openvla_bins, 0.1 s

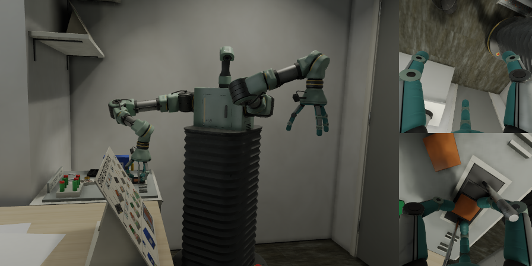R -295 220 1610, -14 98 11, 97 12 22, 49, tips 0 -30 134, 30 14 138, -30 15 138. L 411 -14 1224, -3 99 13, -87 -9 48, 142, tips 0 82 147, 71 -41 147, -71 -41 147. Base. Camera 470, 3 -99 -13

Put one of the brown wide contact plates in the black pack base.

128 126 128 128 128 128 112 128 128 128 129 129 129 127 128 129 128 128 128 128 128 128 255 128 128 128 128 128 128 128 128 128 128 128 128
